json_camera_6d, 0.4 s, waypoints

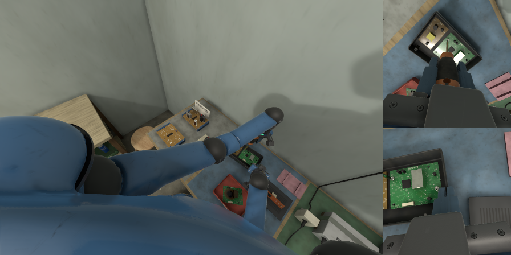R 402 243 774, 45 -1 90, 75 54 -37, 2. L 356 74 741, 0 56 83, 99 13 -9, 33. Base. Camera 1622, 0 -56 -83
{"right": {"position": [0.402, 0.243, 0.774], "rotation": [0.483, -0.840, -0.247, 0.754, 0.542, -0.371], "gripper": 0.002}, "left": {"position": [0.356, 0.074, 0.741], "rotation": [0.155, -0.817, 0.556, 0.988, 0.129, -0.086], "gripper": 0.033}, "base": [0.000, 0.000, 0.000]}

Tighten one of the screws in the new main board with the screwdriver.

{"right": {"position": [0.401, 0.243, 0.774], "rotation": [0.484, -0.841, -0.243, 0.755, 0.542, -0.370], "gripper": 0.000}, "left": {"position": [0.359, 0.073, 0.741], "rotation": [-0.688, -0.600, 0.409, 0.726, -0.570, 0.385], "gripper": 0.023}, "base": [0.000, 0.000, 0.000]}
